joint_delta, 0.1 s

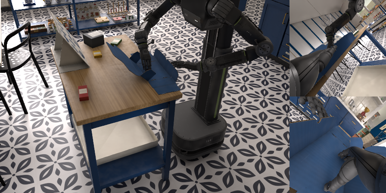R joints 30 35 -57 106 62 -60 -32, 400 -32 793, 1 2 -100, 13 99 2, 81, tips 14 -9 102, 17 89 104, 4 91 105, -11 90 102, -23 88 85. L joints -53 30 -18 126 119 -8 -119, 217 91 776, 43 -37 -83, -63 54 -56, 25, tips 46 -87 63, 22 -121 81, 4 -128 86, -17 -120 84, -34 -104 71. Torso joints 732. Base. Camera 1031 1338 1651, -33 -74 -59, -91 41 0

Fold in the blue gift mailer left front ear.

R501493491487497494495491t499502501m504493503r500500500l499501500 L445516569491546433511499i500500500m499500500r502498498l500498499 B500500500
